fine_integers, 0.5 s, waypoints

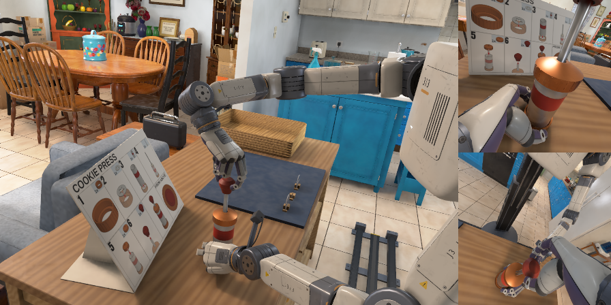R 527 -91 243, -1 -1 -100, -84 54 0, 37, tips 15 20 124, 24 72 126, 6 71 126, -10 43 56, -22 42 51. L 525 -84 19, -4 -74 -67, -100 5 0, 58, tips 15 -10 124, 24 -84 125, 7 -84 125, -11 -43 56, -22 -42 51. Base. Camera 483 718 656, 5 -92 -38, -99 -9 8
52712,-9058,24283,14939,-27433,79,3664,1527,1985,12439,2372,7168,12567,586,7129,12552,-1003,4341,5550,-2186,4183,5050,52548,-8428,1881,16760,-17618,7451,5843,1513,-1016,12426,2444,-8363,12528,666,-8355,12499,-1051,-4290,5612,-2205,-4159,5093,0,0,0

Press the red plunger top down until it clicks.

52742,-9031,21616,15016,-27555,27,2254,1709,4093,11940,2304,6012,12340,556,6009,12236,-1016,4370,5529,-2117,4100,5113,52506,-8507,1848,16714,-17649,7472,4329,1673,-4082,11865,2259,-6673,12315,630,-7051,12258,-1072,-4317,5603,-2131,-4065,5165,-16,-42,-6
